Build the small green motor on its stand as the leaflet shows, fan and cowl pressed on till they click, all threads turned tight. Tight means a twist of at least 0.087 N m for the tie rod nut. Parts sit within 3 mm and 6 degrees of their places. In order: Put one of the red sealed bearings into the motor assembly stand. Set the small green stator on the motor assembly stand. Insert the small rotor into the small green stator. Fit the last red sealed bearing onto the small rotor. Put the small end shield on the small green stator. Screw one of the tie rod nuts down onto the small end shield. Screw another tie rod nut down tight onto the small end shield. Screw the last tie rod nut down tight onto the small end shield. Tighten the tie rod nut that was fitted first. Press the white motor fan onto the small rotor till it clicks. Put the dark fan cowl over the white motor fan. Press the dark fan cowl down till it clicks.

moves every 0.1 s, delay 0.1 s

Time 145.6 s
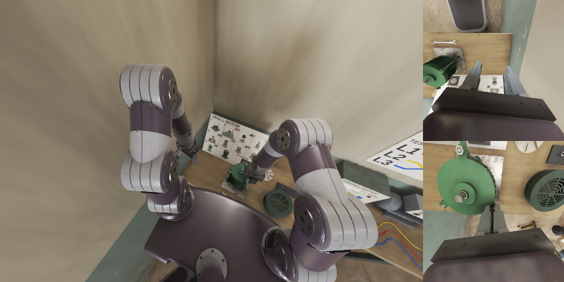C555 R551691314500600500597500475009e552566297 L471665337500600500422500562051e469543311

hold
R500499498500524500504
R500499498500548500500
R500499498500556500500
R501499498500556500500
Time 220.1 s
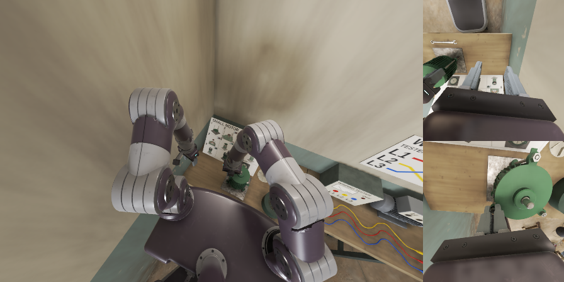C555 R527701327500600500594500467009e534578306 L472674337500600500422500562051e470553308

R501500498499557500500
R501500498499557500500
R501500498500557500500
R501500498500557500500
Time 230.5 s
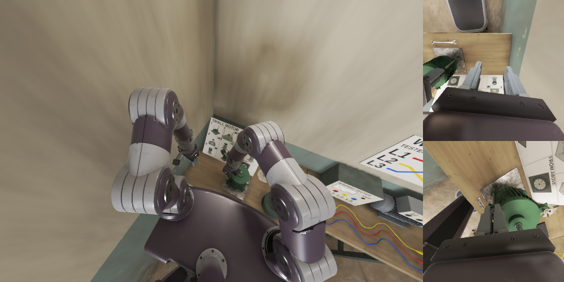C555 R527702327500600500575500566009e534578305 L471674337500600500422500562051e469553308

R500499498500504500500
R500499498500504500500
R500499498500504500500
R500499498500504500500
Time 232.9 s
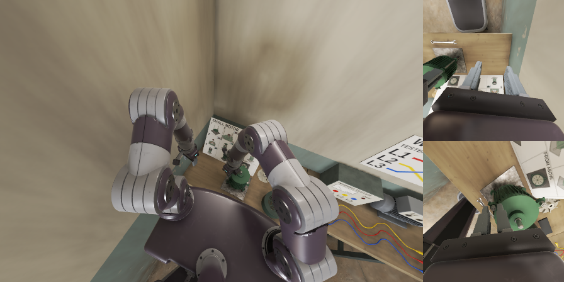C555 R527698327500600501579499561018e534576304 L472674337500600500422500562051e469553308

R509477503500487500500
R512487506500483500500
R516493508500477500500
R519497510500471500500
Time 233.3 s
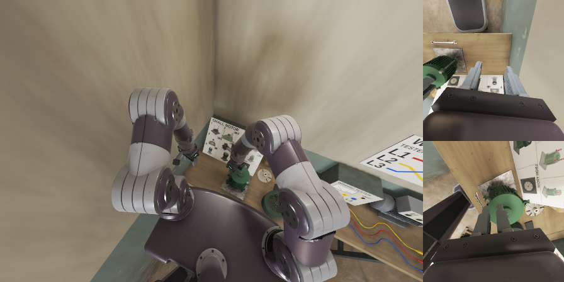C555 R532689330500600501564499577018e538569301 L472674337500600500422500562051e469553308

R524498513500463500500
R528497516500457499500
R527497515500458499500
R523498512500463500500
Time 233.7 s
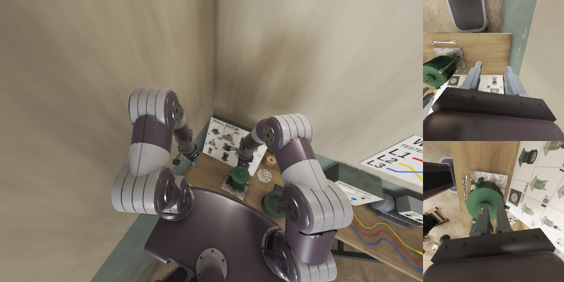C555 R542688336500600500511500599018e545569303 L471674337500600500422500562051e469553308

R518499509500472500500
R513502507501480499500
R509509504501485499500
R507514503500489500500
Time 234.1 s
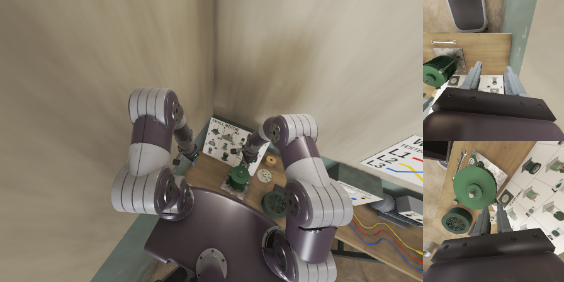C555 R549689341500600500472500596018e551571305 L471674337500600500422500562051e469553308

R505516501500494500500
R502514500501497500500
R501510499
R500506499
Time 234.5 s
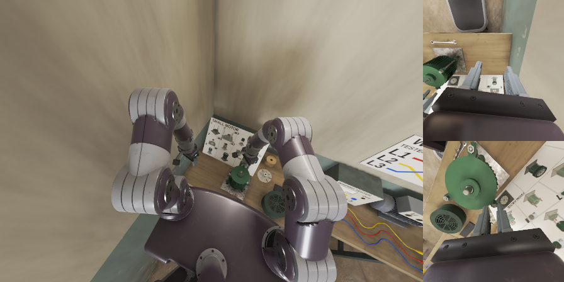C555 R551696341499600500464500593018e552576308 L471674337500600500422500562051e469553308

hold
R500500499
hold
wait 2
R500500499500497500500
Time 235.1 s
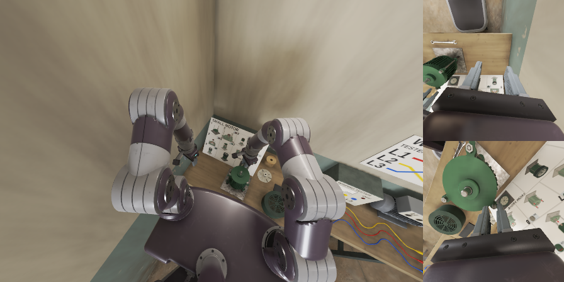C555 R551697342499600500464499593018e552578309 L471674337500600500422500562051e469553308

R500501499500492500500
R500502499500488500500
R500502499500486500500
R500502499500485499500
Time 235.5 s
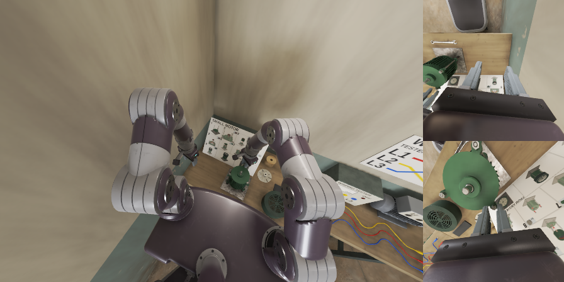C555 R551698342499600500451500587018e552579309 L471674337500600500422500562051e469553308

R500502499500486499500
R500502500500489500500
R500503500500492500500
R500505499
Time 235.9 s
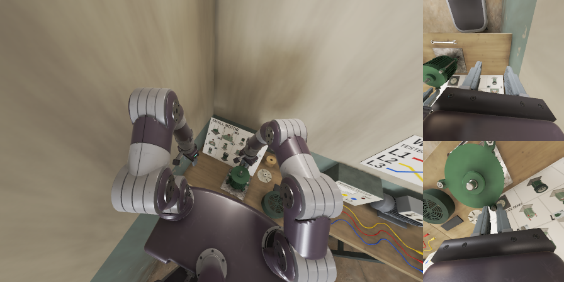C555 R551700342500600500436500576018e552580310 L471674337500600500422500562051e469553308

R500506499
R501504498
hold
R500499499
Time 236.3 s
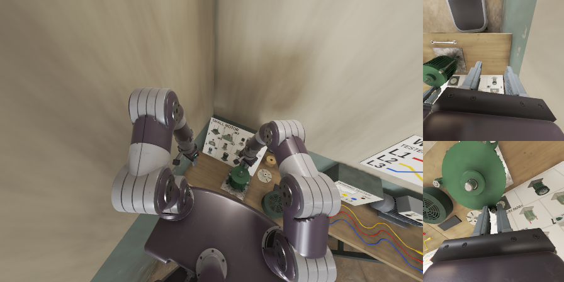C555 R551702342500600500434500575018e551582311 L471674337500600500422500562051e469553308

R500499499501500500482
hold
hold
hold
hold
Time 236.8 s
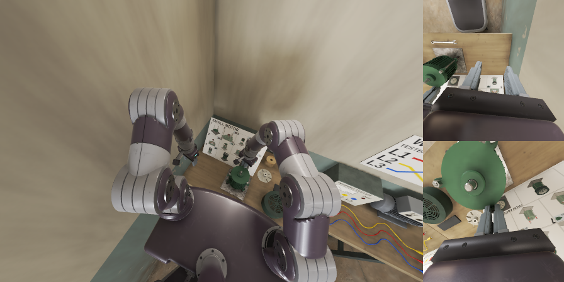C555 R551702342500600501434500575009e551582311 L471674337500600500422500562051e469553308

hold
R500499499500504501500
R500499499500509501500
R500499499500510500500
R500499499500510500500
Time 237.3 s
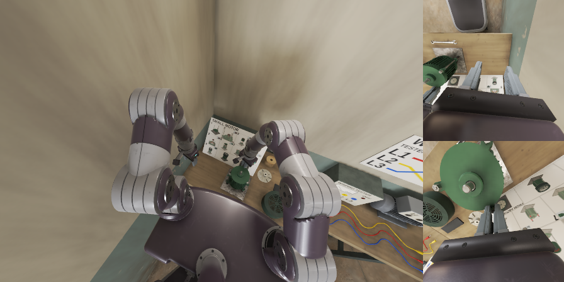C555 R551702342500600500441500581009e552582311 L471674337500600500422500562051e469553308

R500499499500510500500
R500499499500511500500
R500499499500511500500
R500499499500510500500
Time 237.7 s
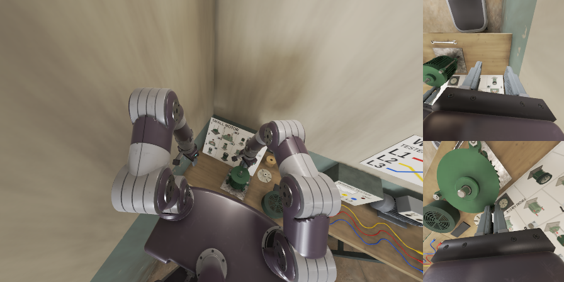C555 R551702342500600500455500589009e551582311 L471674337500600500422500562051e469553308

R500499499500510501500
R500499499500510501500
R500499499500510500500
R500499499500510500500
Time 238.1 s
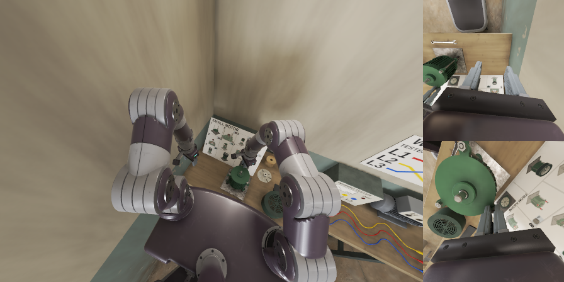C555 R551702342500600500469500595009e552582311 L471674337500600500422500562051e469553308

R500499499500510500500
R500499499501511500500
R500499499501511500500
R500499499500510500500
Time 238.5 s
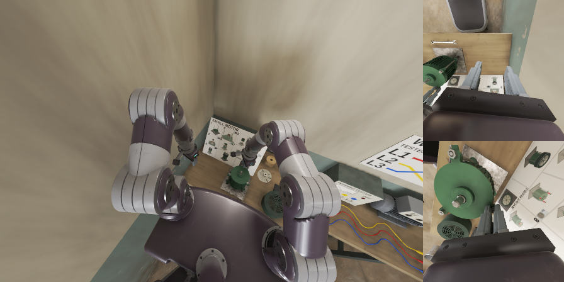C555 R551702342500600500485500599009e552582311 L471674337500600500422500562051e469553308

R500499499500510500500
R500499499500510501500
R500499499501508501500
R500499499501506500500
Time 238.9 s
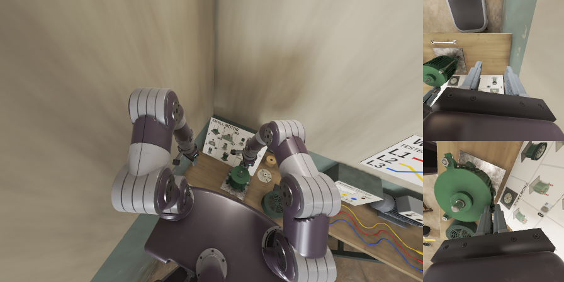C555 R551702342500600500499500600009e552582311 L471674337500600500422500562051e469553308

R500499499500505500500
R500499499500504500500
R500499499500504500500
R500499499500504500500
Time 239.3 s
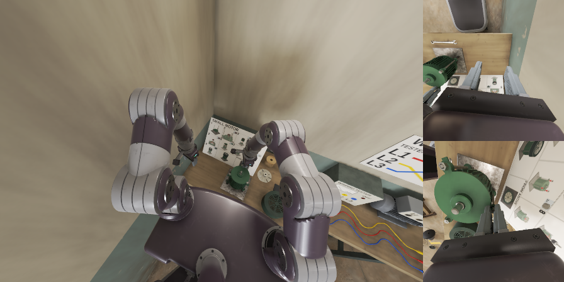C555 R551702342500600500505500600009e552582311 L471674337500600500422500562051e469553308

R500499499500500500500
hold
hold
hold
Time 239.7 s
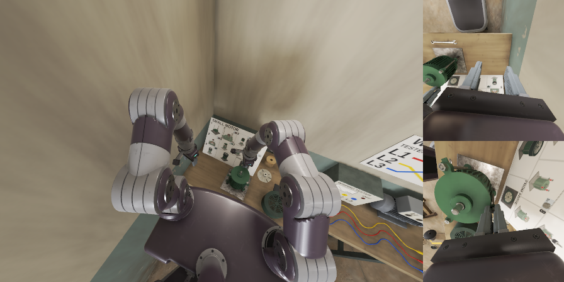C555 R551702342500600500505500600009e552582311 L471674337500600500422500562051e469553308

hold
R500499499500500500510
R500499499500500500509
hold
hold
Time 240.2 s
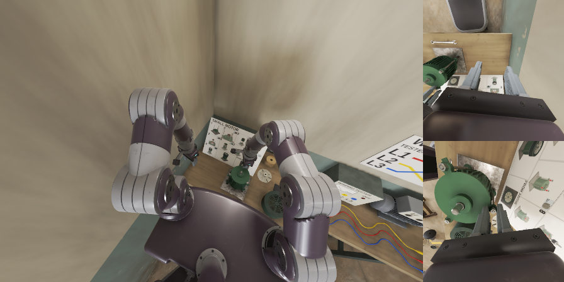C555 R551702342500600500505500600018e552582311 L471674337500600500422500562051e469553308

hold
hold
R501499498501500500482
hold
R501499499500500500500
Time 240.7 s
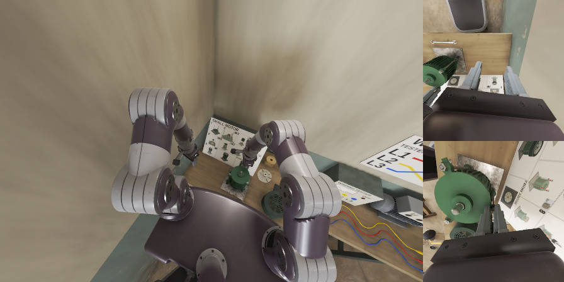C555 R551702342500600501505499600009e552582310 L471674337500600500422500562051e469553308

hold
R500499499500501500500
R500499499500503500500
R501499499500505500500
R501499499500506500500
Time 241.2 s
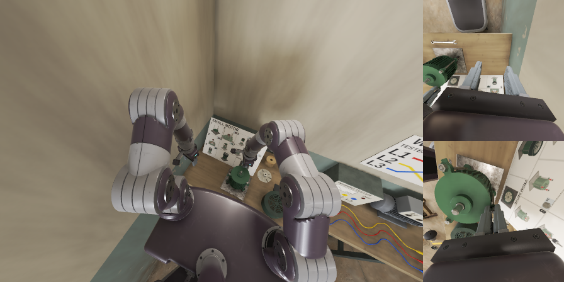C555 R551702342500600500507500600009e551582311 L471674337500600500422500562051e469553308

R501499499500506500500
R501499499500505500500
hold
R500499499500503500500
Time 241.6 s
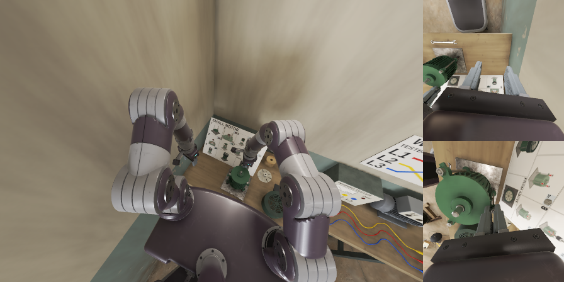C555 R551702342500600500513500599009e552582311 L472674337500600500422500562051e469553308

hold
R500499499501503500500
hold
hold
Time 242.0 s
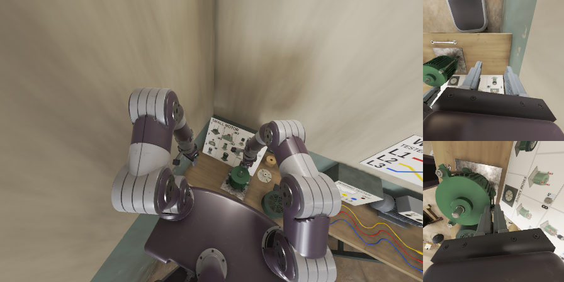C555 R551702342500600500516500599009e551582311 L471674337500600500422500562051e469553308

R501499499500501500510
R501499499500501500509
hold
hold
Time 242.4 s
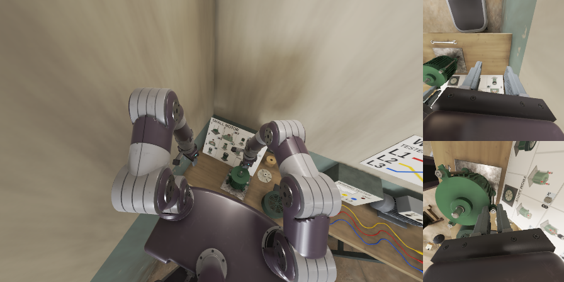C555 R551702342500600500517500599018e552582311 L471674337500600500422500562051e469553308

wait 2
R500494498
R500487498
R503480499
R508477499500500500524
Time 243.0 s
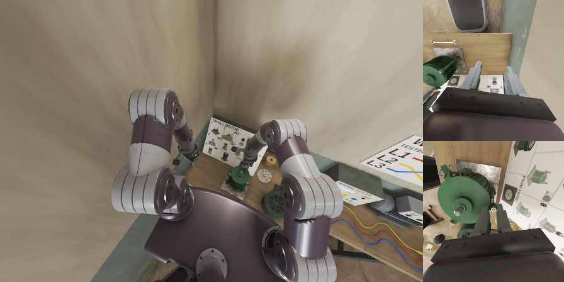C555 R551699342500600500517500599018e552580310 L471674337500600500422500562051e469553308

R516485498
R525497499
R536509500
R545518500
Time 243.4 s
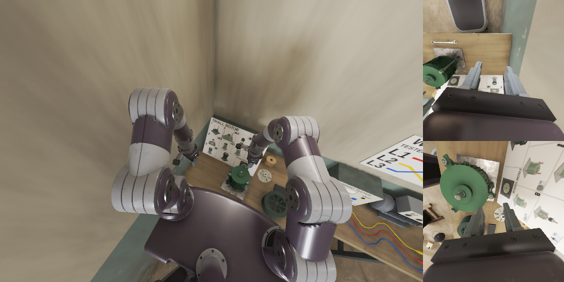C555 R558693342500600500517500599042e557575308 L472674337500600500422500562051e469553308

R549522499
R551524499
R550527498
R546531498
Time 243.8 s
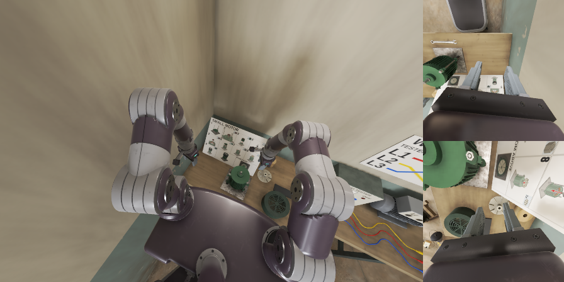C555 R578703342499600500517500599042e570584310 L471674337500600500422500562051e469553308

R536536499
R526540499
R514535499
R505528499
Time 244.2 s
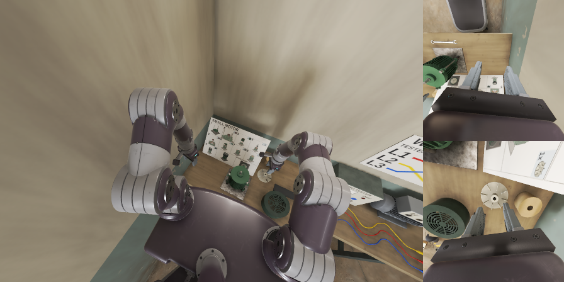C555 R594719341499600499517501599042e582600311 L471674337500600500422500562051e469553308

R501521500
R500515499
R500509499
R500505500
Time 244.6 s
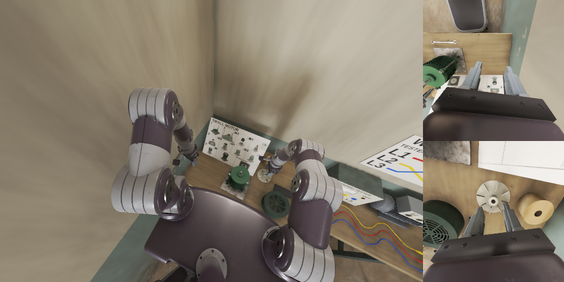C555 R596729341500600500517500599042e583610311 L471674337500600500422500562051e469553308

R499503499
hold
hold
R500499499
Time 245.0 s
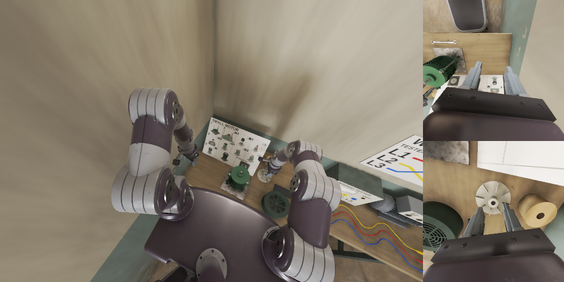C555 R595731341500600500517500599042e583611311 L471674337500600500422500562051e469553308

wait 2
R500505499 Le500503495
R499511499
R499517499
R499521499
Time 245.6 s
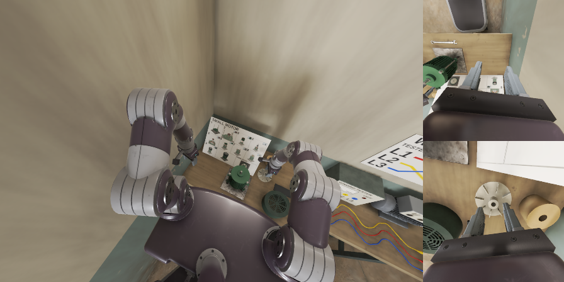C555 R595732341500600500517500599042e583612311 L471672337500600500422500562051e469552306

R500520499
R500513500
R500505499
hold
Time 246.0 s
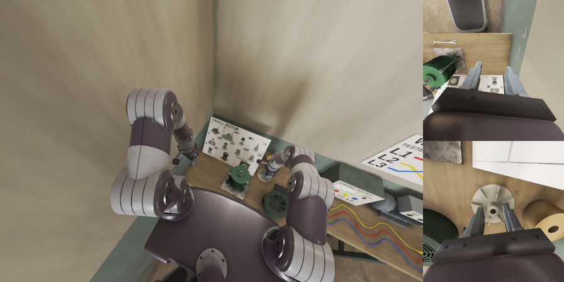C555 R595740342500600500517500599042e582621311 L471672337500600500422500562051e469552306

R500499499
R499500499500500500472
hold
hold
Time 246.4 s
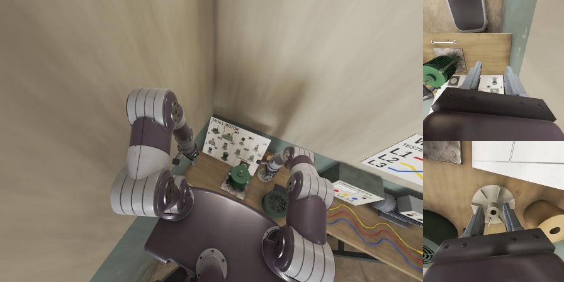C555 R595740341500600500517500599037e583622311 L471672337500600500422500562051e469552306

R500499499
hold
hold
R500493499
R500485499
